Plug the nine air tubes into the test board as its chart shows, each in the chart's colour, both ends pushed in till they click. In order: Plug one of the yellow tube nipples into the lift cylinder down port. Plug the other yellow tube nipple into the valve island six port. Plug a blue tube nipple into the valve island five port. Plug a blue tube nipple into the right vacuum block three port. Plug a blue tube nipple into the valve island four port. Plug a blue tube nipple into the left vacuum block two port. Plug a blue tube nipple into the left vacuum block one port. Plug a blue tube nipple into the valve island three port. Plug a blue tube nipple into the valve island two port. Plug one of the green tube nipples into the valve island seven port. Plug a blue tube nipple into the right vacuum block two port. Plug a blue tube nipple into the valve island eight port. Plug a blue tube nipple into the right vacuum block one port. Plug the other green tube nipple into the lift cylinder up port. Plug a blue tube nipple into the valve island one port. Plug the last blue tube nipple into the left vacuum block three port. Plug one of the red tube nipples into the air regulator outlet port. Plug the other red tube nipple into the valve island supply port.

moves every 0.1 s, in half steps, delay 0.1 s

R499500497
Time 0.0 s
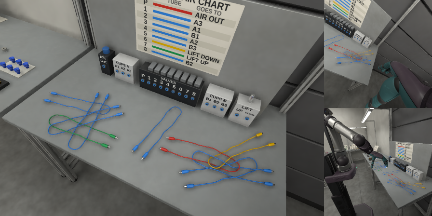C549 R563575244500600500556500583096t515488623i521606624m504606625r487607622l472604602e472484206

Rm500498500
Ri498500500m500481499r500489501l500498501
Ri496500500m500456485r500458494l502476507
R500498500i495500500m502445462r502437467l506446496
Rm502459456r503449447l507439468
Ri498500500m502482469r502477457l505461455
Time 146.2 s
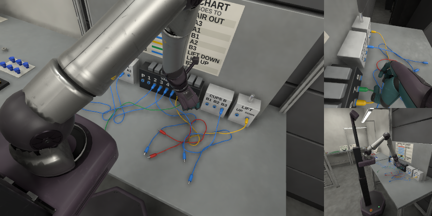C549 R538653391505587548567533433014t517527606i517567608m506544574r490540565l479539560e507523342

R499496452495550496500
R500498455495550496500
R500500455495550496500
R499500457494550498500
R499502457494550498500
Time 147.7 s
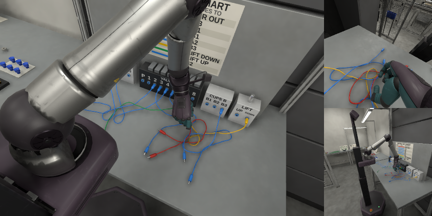C549 R540655365541591509474521406014t517527606i517567608m506544574r490540566l479539560e510529344

R500504461495548502500
R501504462495548502500
R501504462495550502500
R501506462495550502500
R501504462495550502500
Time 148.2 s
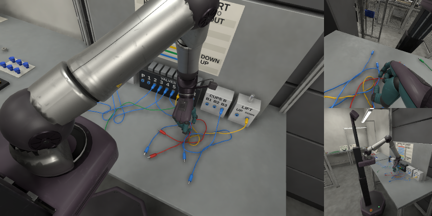C549 R540656358541591493447517417014t517527606i517567608m506544574r490540566l479539560e514532341

R501504462494550504500
R500504461494550504500
R500504460496550505500
R500506460496550505500
R502506460496550505500e531524458
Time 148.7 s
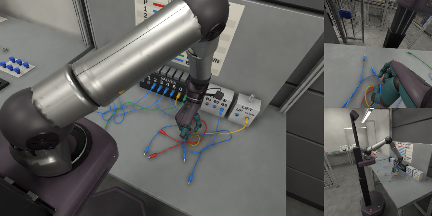C549 R540657350533592478422513439014t517527606i517567608m506544574r490540566l479539560e519536336

R502506460496550505500e537530448
R502506460496550505500e540532434
R501508458498550506500e541534426
R501508458498550506500e538536420
R502508456498550506500e535536417
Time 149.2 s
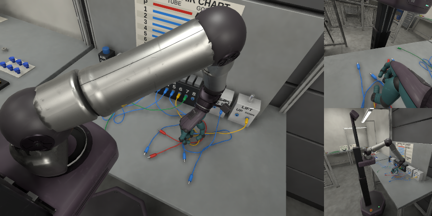C549 R540659342520592466406509468014t517527606i517567608m506544574r490540566l479539560e526542324

R502508456498550506500e532540414
R502510454500548506500e528538410
R501512453500548506500e523540404
R501514451500550506500e519542405
R502516449500550506500e515544403
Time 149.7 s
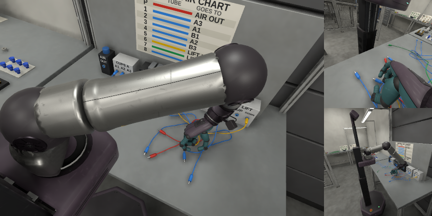C549 R540661333504592461400505501014t517527606i517567608m506544574r490540566l479539560e532549306

R502518449500550506500e508544398
R501522447500550504500e506552398
R501528447500548504500e499552399
R501536447500540504500e496548415
R501540453501530503500
